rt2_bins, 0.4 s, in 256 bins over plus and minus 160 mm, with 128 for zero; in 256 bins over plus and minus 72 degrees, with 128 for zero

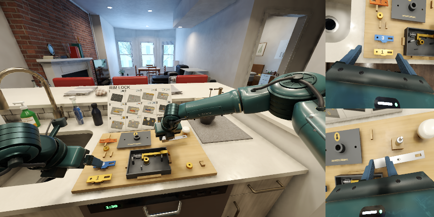R 585 -80 988, 49 6 -87, 13 -99 0, 31. L 424 213 1036, 51 -8 -85, -15 -99 1, 98. Base. Camera 121 -12 1358, 90 -11 -41, -13 -99 0

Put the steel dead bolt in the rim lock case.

0 122 130 153 128 128 146 255 128 128 128 128 128 128 28 128 128 128
